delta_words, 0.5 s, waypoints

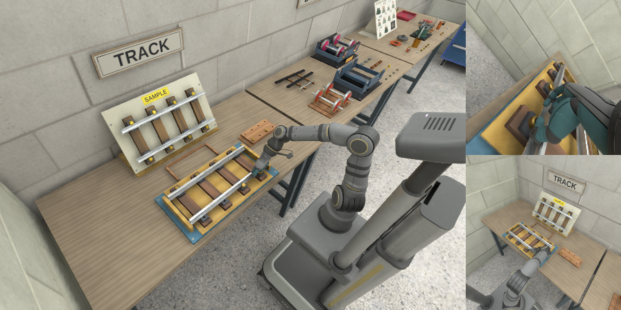R 152 920 726, -12 99 6, -71 -5 -70, 14, tips 13 21 88, 14 59 91, 6 36 62. Base. Camera 969, 3 74 67, 100 -4 0

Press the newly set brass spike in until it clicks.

R left 1 down 10 near 1 tipaway 0 open 4t502496504i500500500m500500500 B500500500
